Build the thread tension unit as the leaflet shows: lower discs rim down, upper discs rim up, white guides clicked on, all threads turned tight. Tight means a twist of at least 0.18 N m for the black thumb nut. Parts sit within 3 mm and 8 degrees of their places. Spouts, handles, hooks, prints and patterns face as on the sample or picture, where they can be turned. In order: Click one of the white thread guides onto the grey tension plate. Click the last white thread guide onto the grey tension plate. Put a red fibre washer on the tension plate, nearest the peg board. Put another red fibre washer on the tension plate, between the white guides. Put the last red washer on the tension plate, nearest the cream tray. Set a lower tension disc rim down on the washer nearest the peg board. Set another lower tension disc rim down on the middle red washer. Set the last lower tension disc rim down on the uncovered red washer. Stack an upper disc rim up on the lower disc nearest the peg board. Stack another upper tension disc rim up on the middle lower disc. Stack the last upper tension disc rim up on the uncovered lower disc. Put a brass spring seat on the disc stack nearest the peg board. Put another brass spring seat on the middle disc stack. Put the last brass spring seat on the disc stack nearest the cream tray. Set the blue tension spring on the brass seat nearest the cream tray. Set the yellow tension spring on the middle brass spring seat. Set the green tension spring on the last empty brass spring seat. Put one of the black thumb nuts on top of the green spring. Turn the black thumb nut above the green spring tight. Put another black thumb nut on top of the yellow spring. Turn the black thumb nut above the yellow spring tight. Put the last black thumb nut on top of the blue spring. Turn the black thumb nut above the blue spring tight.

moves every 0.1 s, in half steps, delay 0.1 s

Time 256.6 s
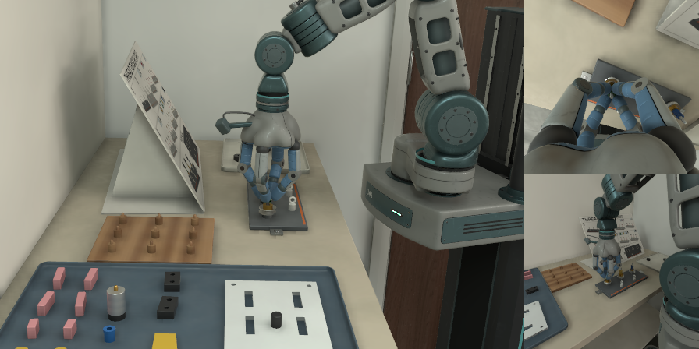C518 R509608558500600500532500595008t500486657i514500657m500514657r486500657e571506557

hold
R500502500
hold
hold
hold
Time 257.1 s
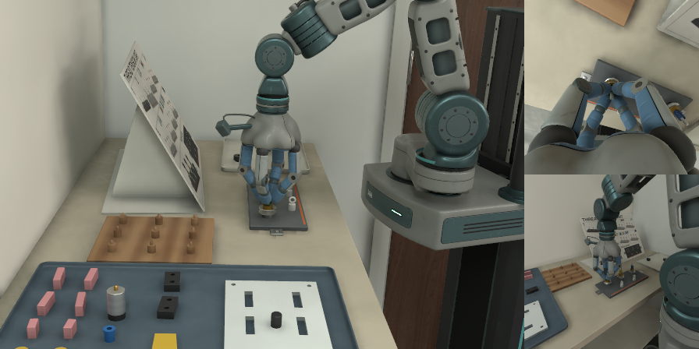C518 R509609558500600500532500595008t500486657i514500657m500514657r486500657e570506557

Rt500503499i495500498m500495498r504500498
R500498500t500501500i499500500m500501500r499500500
R500496500t500498500i502500500m500502500r498500500
Rt500496500i504500500m500504500r496500500
R500498500t500489499i511500499m500510499r490500499
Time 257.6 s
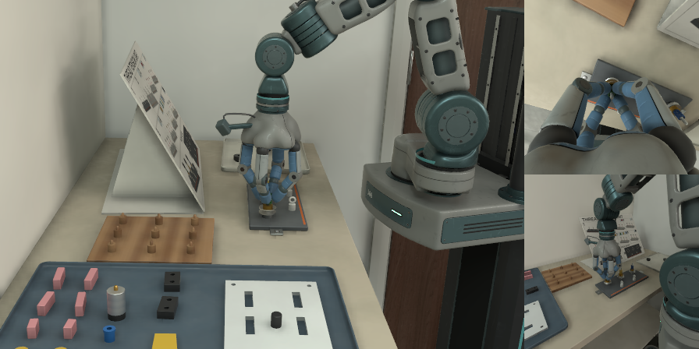C518 R509609558500600500532500595012t500485658i515500658m500516657r484500658e570506557

R500494500t500486500i513500500m500513500r487500500
R500482500t500490500i510500500m500510500r490500500
R499470502
R498464506
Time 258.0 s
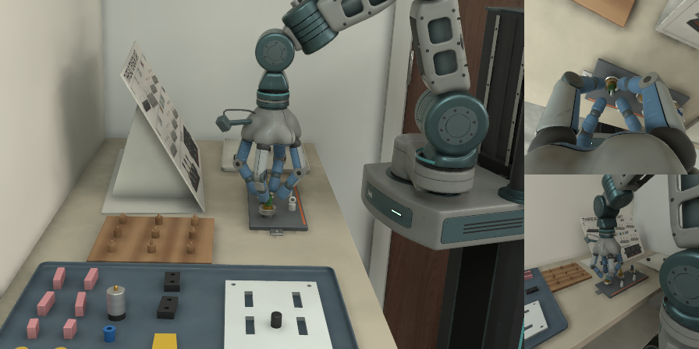C518 R509606558500600500532500595036t500472657i527500657m500527657r473500657e571506556

R498464512
R495470526500498500500
R492478540500494500500
R489486554498488499500
